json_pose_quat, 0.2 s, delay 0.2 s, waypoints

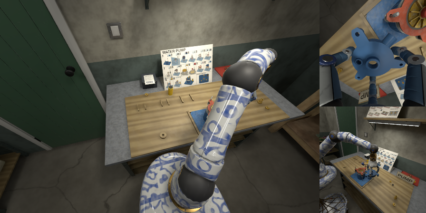R 397 -453 169, 1 -2 -100, 91 41 0, 89, tips 0 -54 146, 46 27 146, -43 25 146. Base. Camera 15 131 704, 62 -17 -77, -26 -97 0
{"arm": {"position": [0.397, -0.453, 0.169], "rotation": [0.008, 0.544, 0.839, -0.004], "gripper": 0.089, "thumb": [0.000, -0.054, 0.146], "index": [0.046, 0.027, 0.146], "middle": [-0.043, 0.025, 0.146]}, "base": [0.000, 0.000, 0.000]}

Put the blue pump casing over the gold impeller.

{"arm": {"position": [0.375, -0.378, 0.225], "rotation": [0.004, 0.723, 0.691, -0.004], "gripper": 0.074, "thumb": [0.000, -0.020, 0.138], "index": [0.004, 0.002, 0.131], "middle": [-0.002, 0.001, 0.129]}, "base": [0.000, -0.001, 0.001]}
